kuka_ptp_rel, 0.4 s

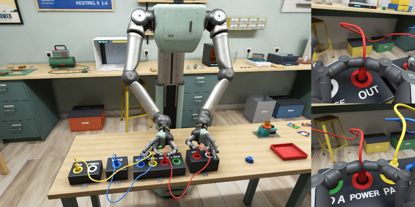R joints 32 17 -97 55 66 -34 147, 666 -165 89, 98 -14 -16, -14 -99 5, 0, tips 0 -11 129, 23 89 140, 0 6 131, -23 89 139. L joints 31 11 -91 51 50 -1 149, 665 -14 108, 91 -42 -5, -42 -91 4, 0, tips 0 10 129, 23 -77 145, 0 -6 131, -23 -77 145. Torso joints 872. Base. Camera 1265 -269 631, -90 10 -43, 11 99 0

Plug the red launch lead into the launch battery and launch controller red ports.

R: PTP_REL {A1 -0.14, A2 -0.30, A3 0.05, A4 -0.76, A5 -0.21, A6 0.25, A7 0.47}
R: GRIP(3.1)
R: SET_thumb({thumb_x 0.0, thumb_y -17.1, thumb_z 7.1})
R: SET_index({index_x 0.0, index_y 13.5, index_z -8.7})
R: SET_middle({middle_x 0.0, middle_y 24.8, middle_z 11.1})
R: SET_ring({ring_x 0.0, ring_y 12.4, ring_z -8.5})
L: PTP_REL {A1 -1.51, A2 -0.38, A3 3.75, A4 -0.22, A5 -1.82, A6 2.42, A7 -2.25}
L: SET_thumb({thumb_x 0.0, thumb_y 22.8, thumb_z 13.1})
L: SET_index({index_x 0.0, index_y -16.4, index_z -9.1})
L: SET_middle({middle_x 0.0, middle_y -34.1, middle_z 24.1})
L: SET_ring({ring_x 0.0, ring_y -18.5, ring_z -11.1})
